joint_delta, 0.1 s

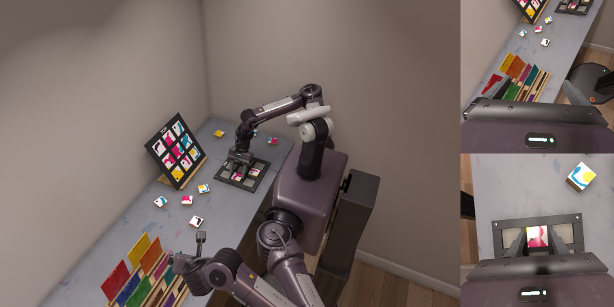R joints 113 71 -124 116 -58 18 -134, 415 -229 44, 0 41 -91, 100 0 0, 53. L joints 86 137 -51 138 -65 52 -132, 284 351 286, 49 -47 -73, -86 -40 -32, 110. Torso joints 704. Base. Camera -65 734 1180, 34 -65 -68, -89 -45 -3

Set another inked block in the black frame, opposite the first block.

R511471521493485524516511 L499499499499500499500500 B500500500
